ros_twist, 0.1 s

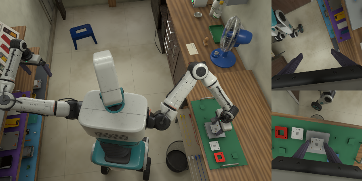R 150 -607 873, 0 0 -100, 97 25 0, 68. L 286 540 1098, 0 0 -100, 0 100 0, 128. Base. Camera -359 -191 2139, 50 9 -86, 14 -99 -3

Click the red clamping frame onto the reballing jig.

right_twist: {linear: {x: 0.000, y: 0.001, z: 0.020}, angular: {x: 0.00, y: 0.00, z: 0.00}}
right_gripper: {position: 0.068}
left_twist: {linear: {x: 0.000, y: 0.000, z: 0.000}, angular: {x: 0.00, y: 0.00, z: 0.00}}
left_gripper: {position: 0.128}
cmd_vel: {linear: {x: 0.000, y: 0.000}, angular: {z: 0.00}}
